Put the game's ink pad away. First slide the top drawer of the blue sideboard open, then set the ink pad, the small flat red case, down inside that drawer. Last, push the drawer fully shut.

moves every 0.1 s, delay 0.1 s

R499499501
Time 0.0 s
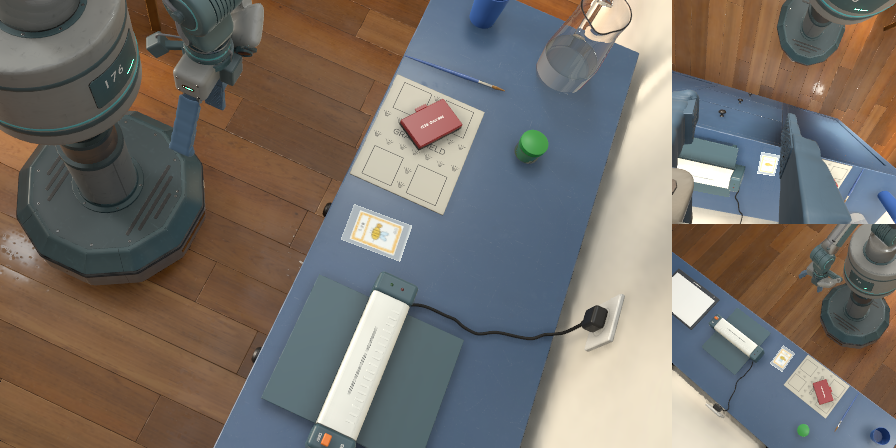C568 R472730391499600500539500592090e412608435

R500503498499500499500
R501510493498499498500
R503521485497498496500
R506532477495498494500
R507539471493497493500
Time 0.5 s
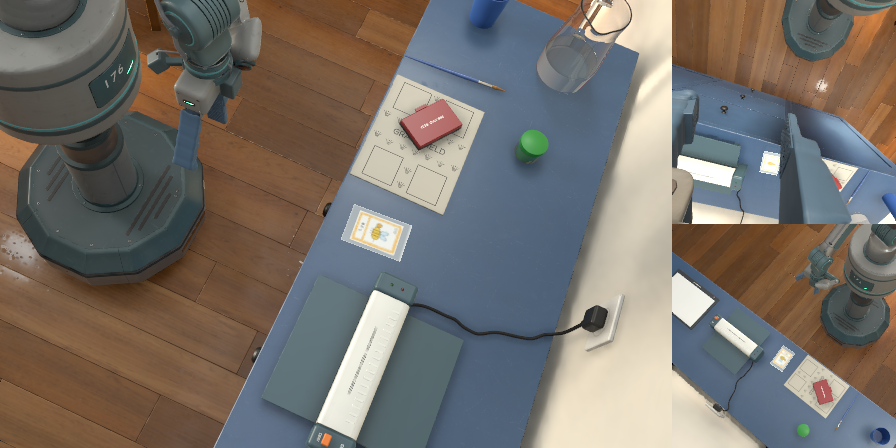C568 R474737386504600497537502593090e415609433

R507543469492497492500
R507544468491497491500
R507544467490497492500
R507544468489497492500
R507544468489498493500
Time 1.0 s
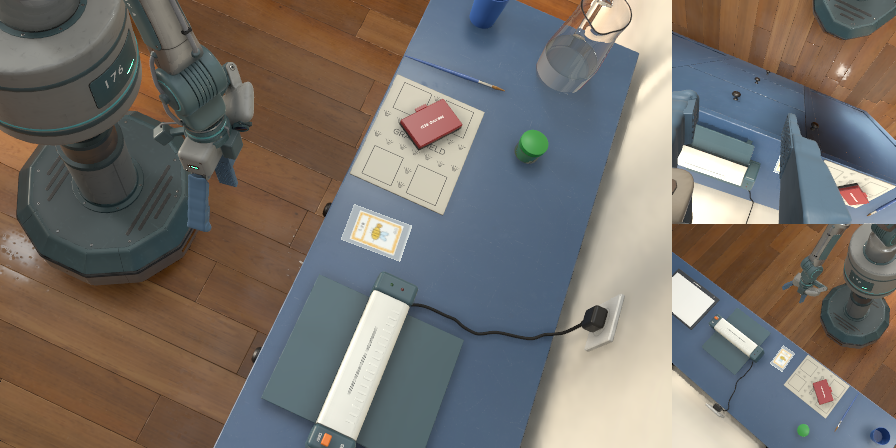C568 R479761369518597484532510594090e427618417

R507544468489498494500
R507544468488498494500
R506544468486498495500
R506544468486499496500
R507544468486499496500
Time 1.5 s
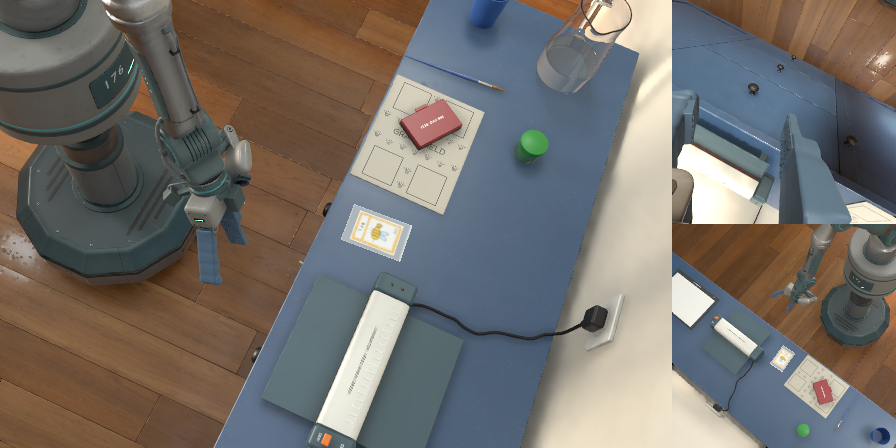C568 R484786352529589466530525592090e441636398

R508544469485499496500
R508544469485499497500
R508544470485499497500
R508543471485500497500
R507541472485500497500
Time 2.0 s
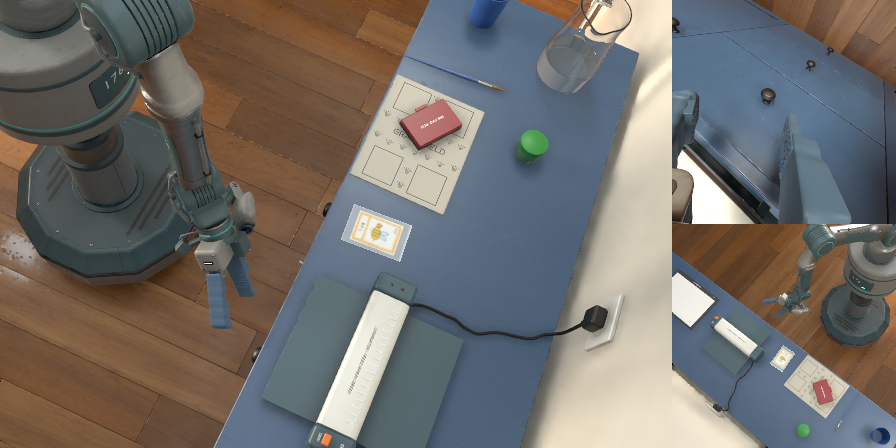C568 R489810334535576446530545584090e453665384

R506532478488499498500
R503522486491500499500
R501511493495500499500
R500503498498500499500
hold
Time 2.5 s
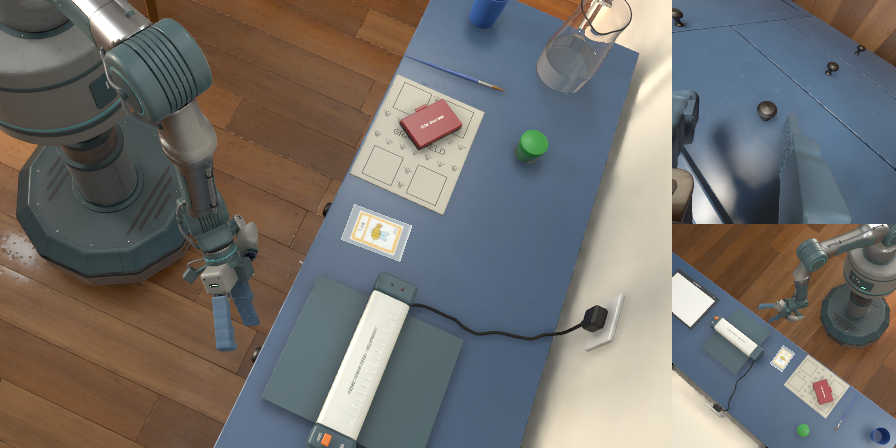C568 R492824326538566435532557576090e458688378

R500499501
R500499501499500500468
R502501498
R504504495500500500500
R506509489
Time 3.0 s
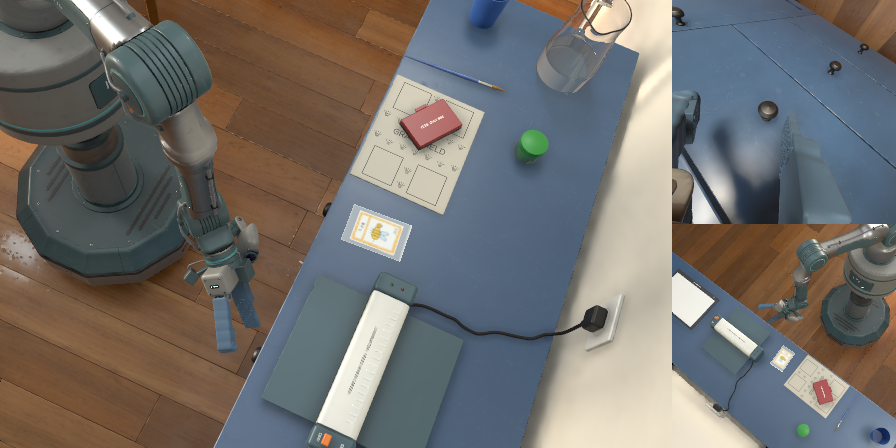C568 R492824325538565434532557575089e458689378

R509514484
R509514482
R507511484
R505506488
R503503492
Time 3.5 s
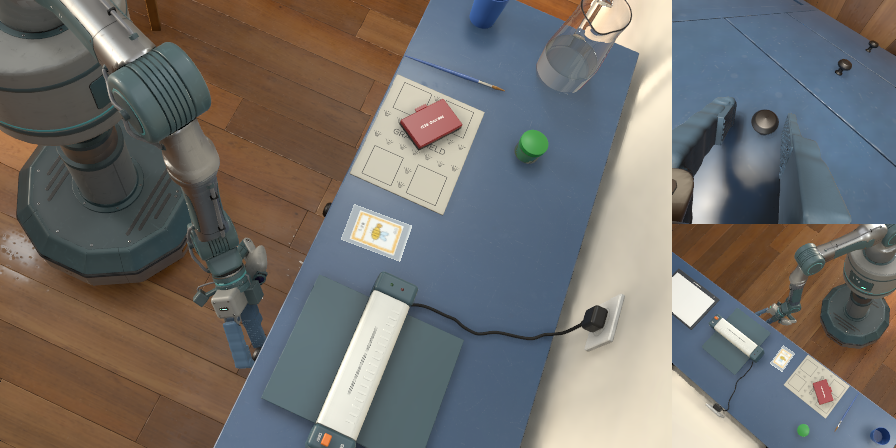C568 R497832316538566435532557576058e457697376

R501501496
hold
R500498500
R500499501500500500460
hold
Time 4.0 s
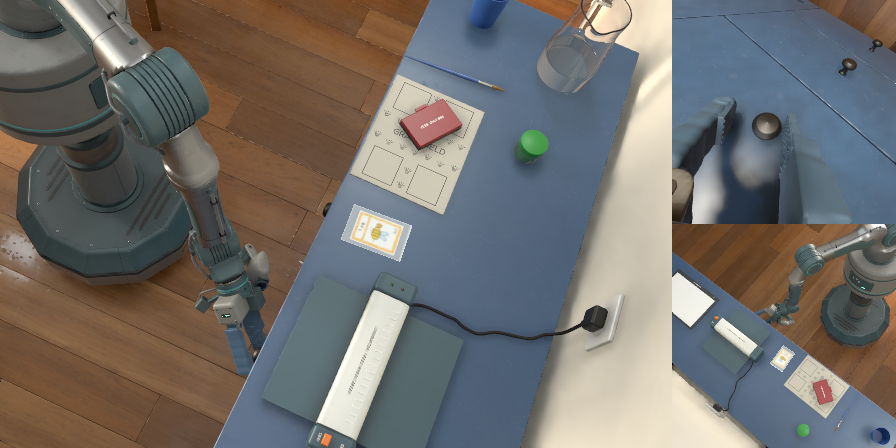C568 R498833314538565435532557576058e457699375

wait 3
R500500503
hold
hold
R497499505
R493499506
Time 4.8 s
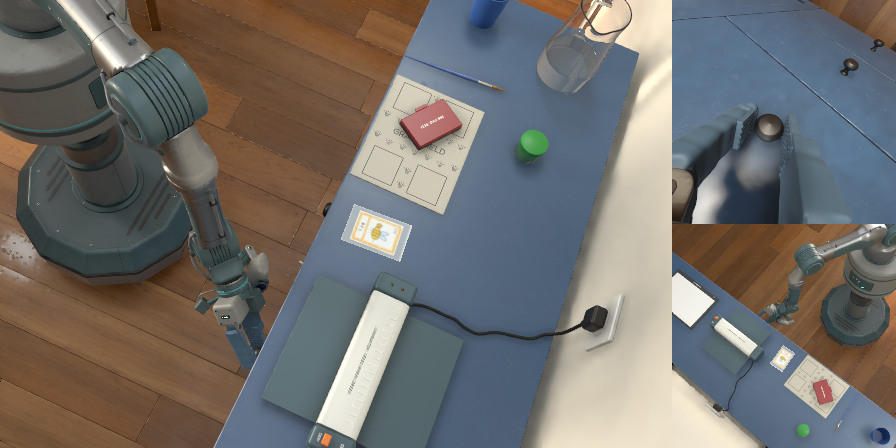C568 R498832313538565434532557575033e456699375

R485499509
R476499513
R465499517
R459499520
R456499520
